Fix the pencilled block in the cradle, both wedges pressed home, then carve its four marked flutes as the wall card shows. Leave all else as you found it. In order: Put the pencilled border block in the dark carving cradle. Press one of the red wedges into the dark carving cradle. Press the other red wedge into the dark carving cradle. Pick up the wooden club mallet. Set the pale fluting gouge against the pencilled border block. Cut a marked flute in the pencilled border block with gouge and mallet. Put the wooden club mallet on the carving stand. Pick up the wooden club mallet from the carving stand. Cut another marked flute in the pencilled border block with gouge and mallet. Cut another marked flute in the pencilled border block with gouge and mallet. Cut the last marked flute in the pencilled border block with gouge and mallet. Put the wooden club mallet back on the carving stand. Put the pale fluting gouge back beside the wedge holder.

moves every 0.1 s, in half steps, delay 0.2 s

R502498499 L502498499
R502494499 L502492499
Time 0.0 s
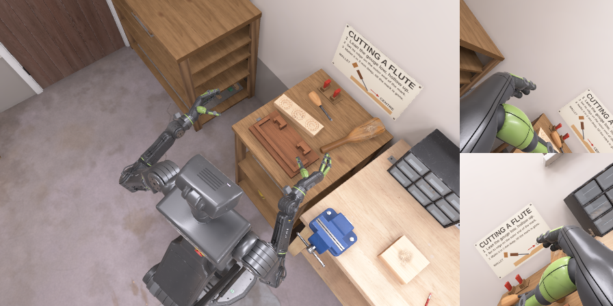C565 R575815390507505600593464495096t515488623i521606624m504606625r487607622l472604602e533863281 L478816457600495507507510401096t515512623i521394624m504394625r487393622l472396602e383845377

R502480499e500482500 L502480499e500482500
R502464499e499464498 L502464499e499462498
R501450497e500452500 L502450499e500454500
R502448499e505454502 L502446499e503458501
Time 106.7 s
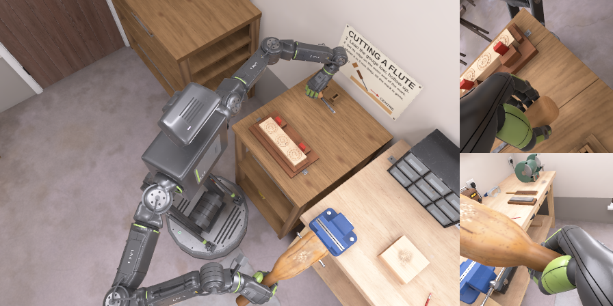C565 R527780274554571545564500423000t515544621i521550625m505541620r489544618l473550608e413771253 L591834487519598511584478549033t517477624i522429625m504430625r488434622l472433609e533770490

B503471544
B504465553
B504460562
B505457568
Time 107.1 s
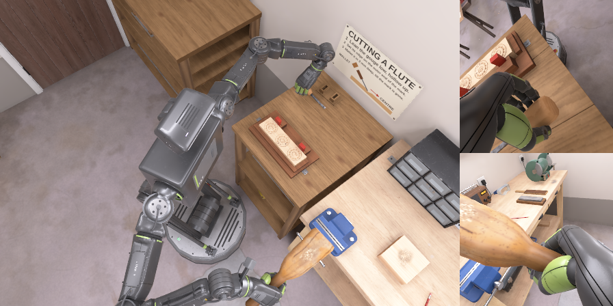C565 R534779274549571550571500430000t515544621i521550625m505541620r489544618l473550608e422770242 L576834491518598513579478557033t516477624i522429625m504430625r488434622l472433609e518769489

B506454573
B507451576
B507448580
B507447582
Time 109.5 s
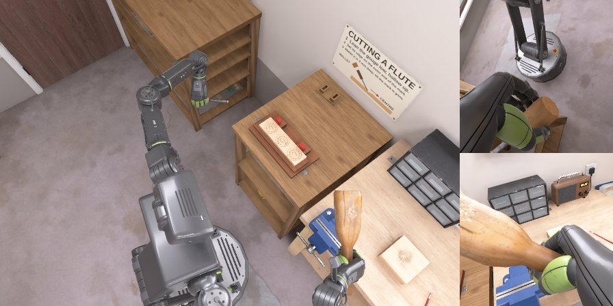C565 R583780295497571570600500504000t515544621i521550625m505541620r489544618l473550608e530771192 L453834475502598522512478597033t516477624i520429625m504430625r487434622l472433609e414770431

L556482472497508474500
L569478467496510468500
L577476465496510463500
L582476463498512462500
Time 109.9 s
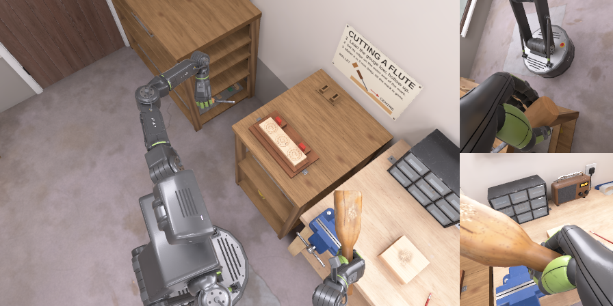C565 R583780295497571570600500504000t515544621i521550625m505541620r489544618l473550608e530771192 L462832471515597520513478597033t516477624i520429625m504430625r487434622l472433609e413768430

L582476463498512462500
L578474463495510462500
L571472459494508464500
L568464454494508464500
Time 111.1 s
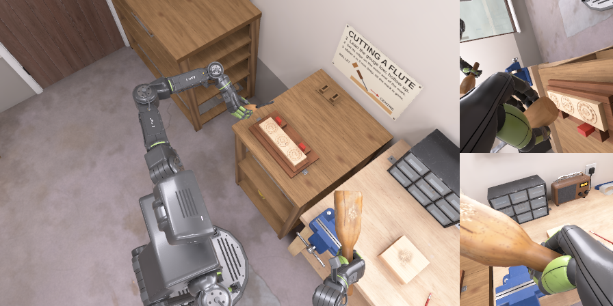C565 R583780295497571570600500504000t515544621i521550625m505541620r489544618l473550608e530771192 L512808442582557501511482598033t515477624i520429625m504430625r487433622l472433609e412765430

L545424437481496465500
L541424437478496468500
L538424439478494471500
L530428443477492474500
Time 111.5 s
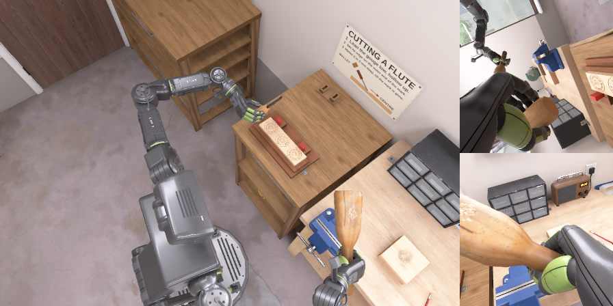C565 R583780295497571570600500504000t515544621i521550625m505541620r489544618l473550608e530771192 L524792429594534497505493600033t515477624i520429625m504430625r487433622l472433609e412764430

L522432445474492478500
L517434443472490481500
L516436441471488484500
L512446441469488489500
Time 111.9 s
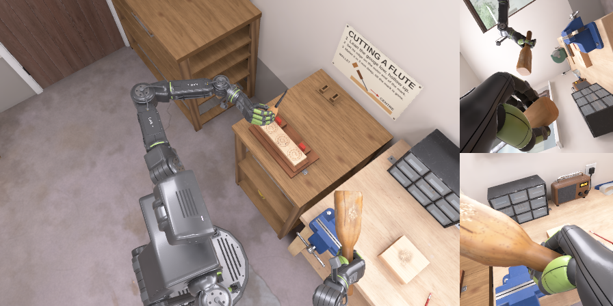C565 R583780295497571570600500504000t515544621i521550625m505541620r489544618l473550608e530771192 L531777417599515498500511599033t515477624i520429625m504430625r487433622l472433609e411763430

L506456444469486496500
L506472460471482504500
L506488481475480509500
L507506510482476512500
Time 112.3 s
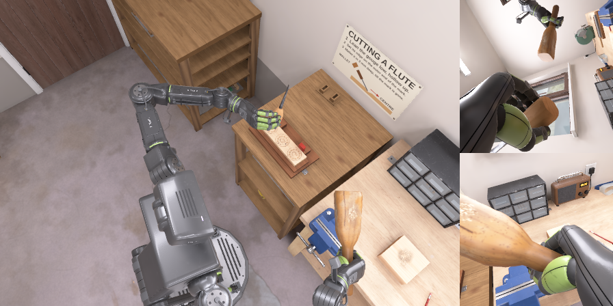C565 R583780295497571571600500504000t515544621i521550625m505541620r489544618l473550608e530771192 L534765405599509506491533594033t515477624i520429625m504430625r487433622l472433609e410762429

L510518531489472517500
L508526541493472517500
L505526543495474516500
L502522538497480515500
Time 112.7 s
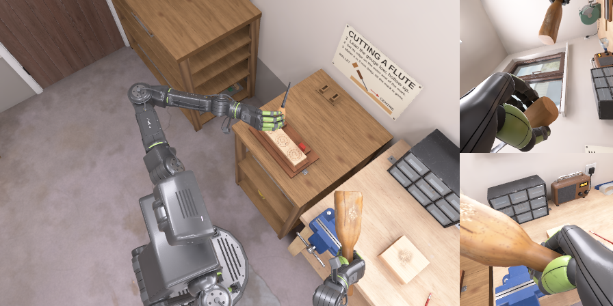C565 R583780295497571571600500504000t515544621i521550625m505541620r489544618l473550608e530771192 L537767406595521522471543585033t515477624i520429625m504430625r487433622l472433609e410762429

L499516528498484513500
L497514520499486510500
L496512518498488508500
L496512518498488505500
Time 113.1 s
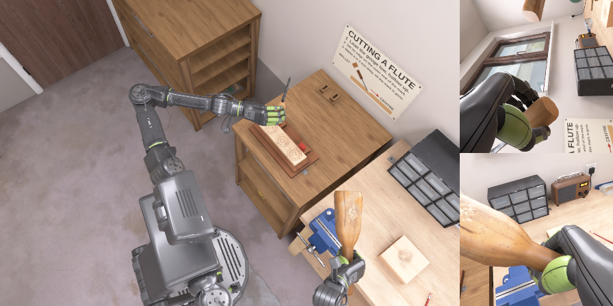C565 R583780295497571571600500504000t515544621i521550625m505541620r489544618l473550608e530771192 L538773415588533535453541578033t515477624i520429625m504430625r487433622l472433609e410763429

L494518523499484510500
L490528533498478517500
L486538542494474523500
L484544543491474525500
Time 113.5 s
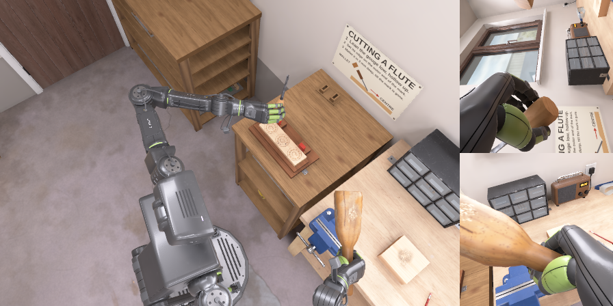C565 R583780295497571571600500504000t515544621i521550625m505541620r489544618l473550608e530771192 L537776420581539543443539573033t515478624i520429625m504430625r487433622l472433609e410764429

L488546536489476526500
L490550528487480527500
L491550521486486528500
L491552516484488529500
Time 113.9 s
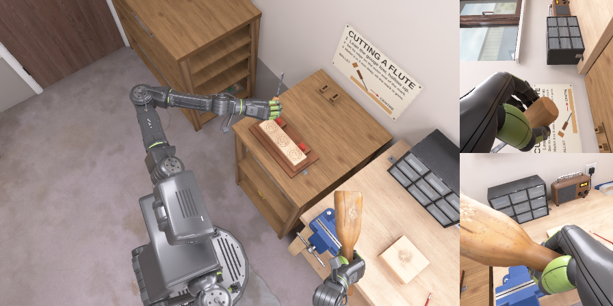C565 R583780295497571571600500504000t515544621i521550625m505541620r489544618l473550608e530771192 L534787429564555554424530558033t515478624i520429625m504430625r487433622l472433609e411765430

L490554510482490530500
L488554502480494531500
L484550495479498532500
L483546489480500534500
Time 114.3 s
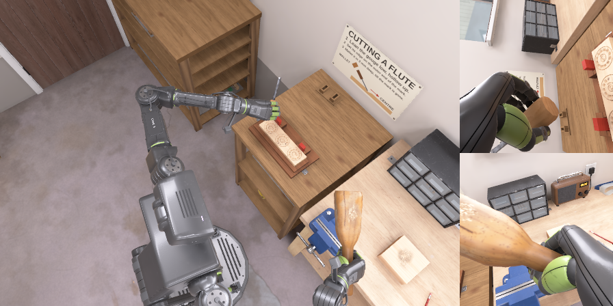C565 R583780295497571571600500504000t515544621i521550625m505541620r489544618l473550608e530771192 L532800433544574551414518548033t515478624i520429625m504430625r487433622l472433609e416768431

L482542483481502533500
L480538475480506531500e527498508
Re498496496 L478532471480510531500e526488506
L477524469481512528500
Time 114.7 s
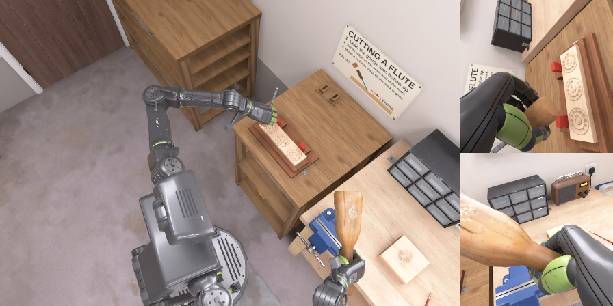C565 R583780295497571571600500504000t515544621i521550625m505541620r489544618l473550608e530771192 L528811431524589539411503546033t515478624i520429625m504430625r487433622l472433609e421771432

L475522466479512529500
L476516463478514528500
L476510463479516525500
L476504463480518522500
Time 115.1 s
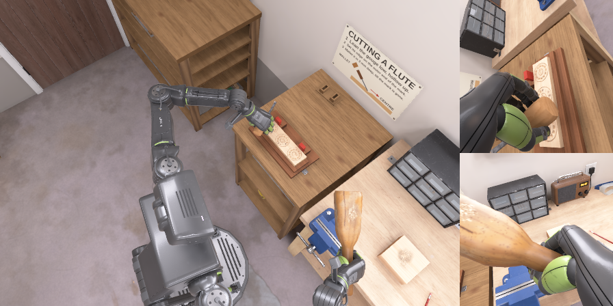C565 R583780295497571571600500504000t515544621i521550625m505541620r489544618l473550608e530770192 L522818424505597524416491554033t515478624i520429625m504430625r487433622l472433609e426770433

L476498463480518522500
L477494462479520520500
L476490463476522520500
L476484463476522520500t502459483m500512496r501508497
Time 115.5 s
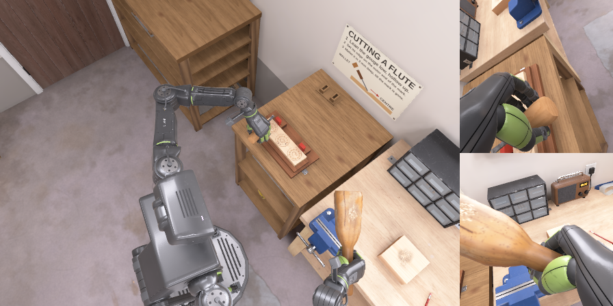C565 R583780295497571571600500504000t515544621i521550625m505541620r489544618l473550608e530770192 L517820415490599509426486566033t515477624i520429625m504430625r487433622l472433609e431772434

L477480465477522517500
L478478468480522513500
L481482474483518511500
L486488483489512508500
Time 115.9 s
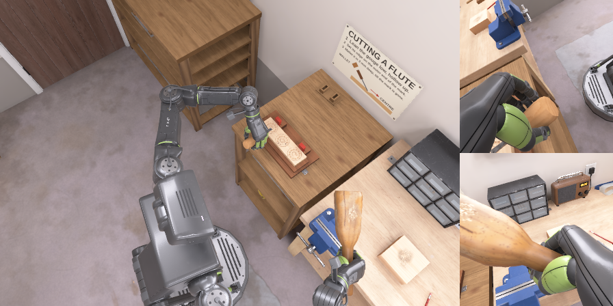C565 R583780295497571571600500504000t515544621i521550625m505541620r489544618l473550608e530770192 L512817407476597495440489579033t515477624i520429625m504430625r487433622l472433609e437773434

L492492489493506504500
L495496496496502502500
hold
hold
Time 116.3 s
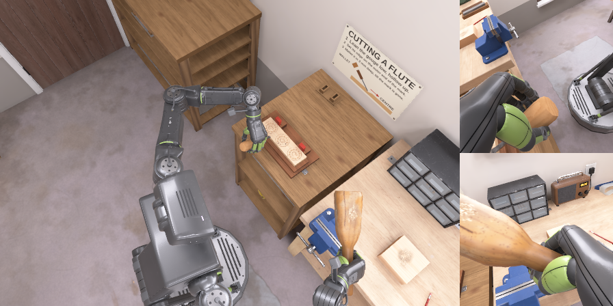C565 R583780295497571571600500504000t515544621i521550625m505541620r489544618l473550608e530770192 L509814403470595489448493585033t515477624i520429625m504430625r487433621l472433609e440774434

hold
hold
hold
L496498500
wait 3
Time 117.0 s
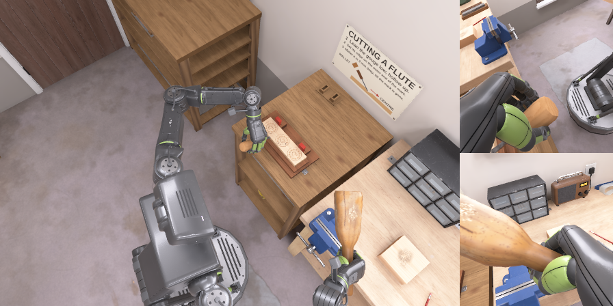C565 R583780295497571571600500504000t515544621i521550625m505541620r489544618l473550608e530770192 L509814403469594488449494586033t515477624i520429625m504430625r487433621l472433609e440774434

R487498505503498501500 L500500500
R474502514500494500500 L502502499
R454510529496486502500 L505506497
R438516540493482504500 L508508498
R424522552491478505500 L511510499502498499500e512498501
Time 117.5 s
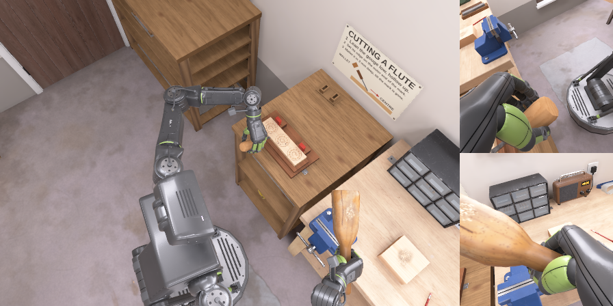C565 R580780296495571570600501506000t515544621i521550625m505541620r489544618l473550608e530770192 L509815403469594488449494585033t515477624i520429625m504430625r487433621l472433609e440774434

R417526556491476505500 L512512498
R411528559492474507500 L514512497
R411526559492472507500 L512512496500498500500
R415528557492474507500 L512514496
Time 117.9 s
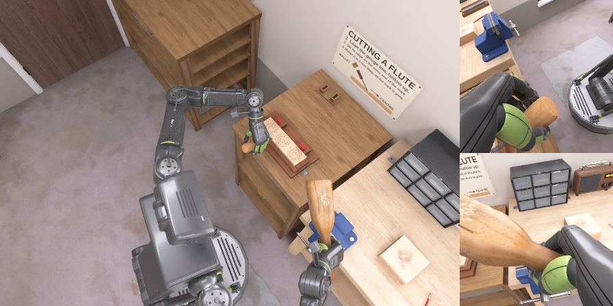C565 R565786306483576562598505521000t515544621i521550625m505541620r489544618l473550608e537773198 L512818403469594489448493585033t515477624i520429625m504430625r487433621l472433609e442775434

R419530553492476507500 L514514497502498499500
R428532548494480506500e535512561 L514512497
R438534540495482503500 L512512496502498499500
R444540535495484503500 L513512495
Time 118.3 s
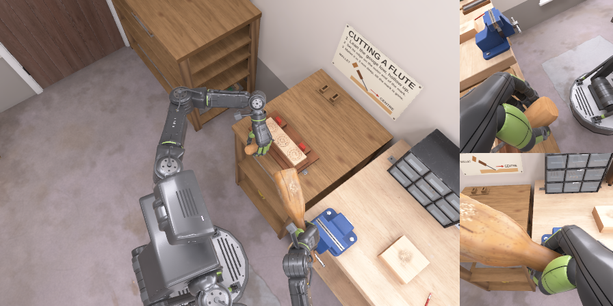C565 R546794318468580551592512538000t515544621i521550625m505541620r489544618l473550608e546776210 L515821402469594489447493584033t515477624i520429625m504430625r487433621l472433609e445776434

R444544535496484505500 L515512494
R447544533497484506500 L513512495500498500500
R451540531498486505500 L510508497
R453540530497486504500 L505504497
